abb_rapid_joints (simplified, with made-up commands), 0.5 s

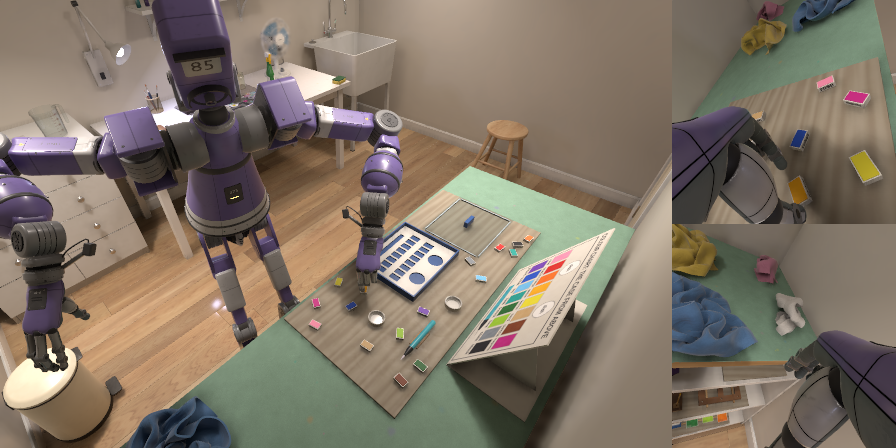R joints 85 116 -80 135 -123 52 -121, 312 -451 187, 0 0 -100, 91 -42 0, 96, tips 15 -12 123, 21 106 124, 4 106 125, -13 107 122. L joints 63 73 -71 118 62 -38 9, 411 225 51, 1 0 -100, -76 65 0, 26, tips 15 -18 125, 15 -75 125, 6 -44 74, -10 -40 66. Torso joints 494. Base. Camera 967 -173 854, -66 37 -65, 51 86 -3
T_ROB_R: MoveAbsJ [84.7,116.3,-79.9,134.7,-122.6,52.1,-120.7], v10, fine, tool0;
T_ROB_R: g_MoveTo 96.0;
T_ROB_R: Set_thumb [15.0,-12.1,123.0];
T_ROB_R: Set_index [21.1,105.7,124.2];
T_ROB_R: Set_middle [4.0,106.3,125.3];
T_ROB_R: Set_ring [-12.5,106.7,121.6];
T_ROB_L: MoveAbsJ [63.2,73.3,-71.4,118.5,61.5,-38.1,9.2], v10, fine, tool0;
T_ROB_L: g_MoveTo 25.8;
T_ROB_L: Set_thumb [14.9,-18.4,124.8];
T_ROB_L: Set_index [15.3,-74.7,125.4];
T_ROB_L: Set_middle [6.4,-43.7,74.0];
T_ROB_L: Set_ring [-9.8,-39.8,66.0];
Set_torso [493.9];
Set_base [0.0,0.0,0.0];

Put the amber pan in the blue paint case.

T_ROB_R: Set_thumb [14.9,-12.0,123.1];
T_ROB_R: Set_index [21.1,105.6,124.2];
T_ROB_R: Set_ring [-12.6,106.7,121.6];
T_ROB_L: MoveAbsJ [61.1,71.6,-72.6,115.0,61.3,-34.9,6.9], v50, fine, tool0;
T_ROB_L: g_MoveTo 25.6;
T_ROB_L: Set_thumb [15.1,-18.4,124.8];
T_ROB_L: Set_index [15.5,-74.3,125.4];
T_ROB_L: Set_ring [-9.8,-39.7,66.5];
